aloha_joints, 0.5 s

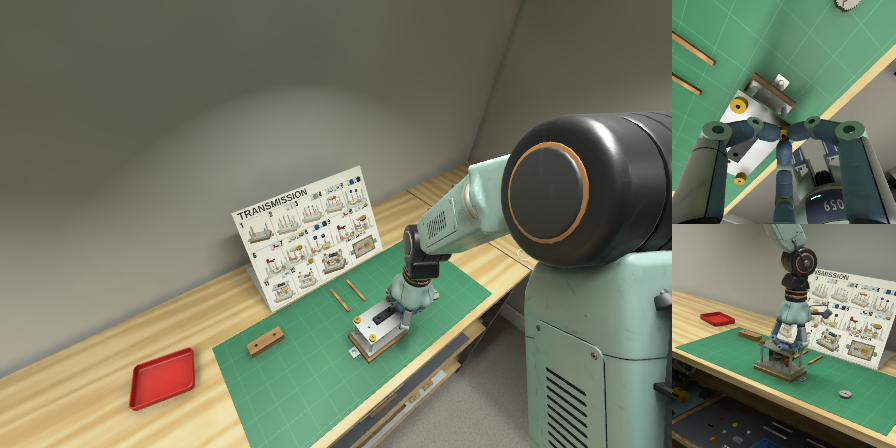R joints 2 23 116 1 32 141, 421 -11 90, 1 1 -100, -80 -59 -1, 10, tips 0 -13 132, 12 6 132, -11 7 132. Torso joints 269. Base. Camera 57 200 725, 75 -8 -66, -11 -99 0
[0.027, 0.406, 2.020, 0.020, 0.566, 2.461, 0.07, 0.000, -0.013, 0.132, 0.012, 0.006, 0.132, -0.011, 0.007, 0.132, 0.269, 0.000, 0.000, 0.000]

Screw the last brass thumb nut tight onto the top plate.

[0.029, 0.402, 2.021, 0.025, 0.571, 2.110, 0.13, 0.000, -0.017, 0.132, 0.015, 0.008, 0.132, -0.014, 0.009, 0.132, 0.269, 0.000, 0.000, 0.000]
